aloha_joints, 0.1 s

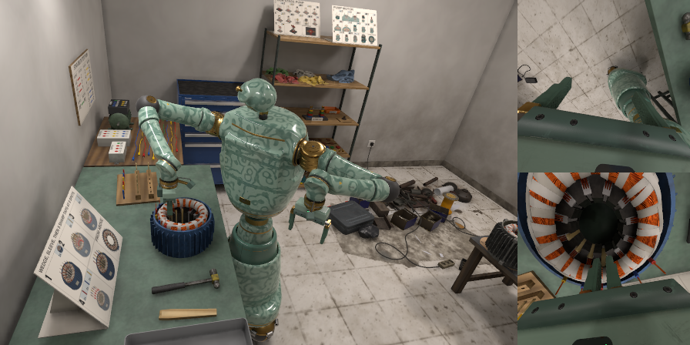R joints -57 145 50 113 120 -69 -47, 444 -178 950, 1 1 -100, 73 68 2, 10. L joints 79 84 -60 132 140 -124 92, 338 359 1040, 0 -1 -100, 0 -100 1, 110. Torso joints 320. Base. Camera 1245 585 1772, -78 -38 -49, -49 86 11
[1.381, 1.467, -1.042, 2.300, 2.451, -2.172, 1.597, 1.00, -0.992, 2.526, 0.867, 1.974, 2.091, -1.207, -0.812, 0.09, 0.320, 0.000, 0.000, 0.000]

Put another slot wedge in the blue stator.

[1.382, 1.464, -1.042, 2.299, 2.452, -2.174, 1.601, 1.00, -1.034, 2.536, 0.852, 1.961, 2.037, -1.172, -0.808, 0.00, 0.320, 0.000, 0.000, 0.000]
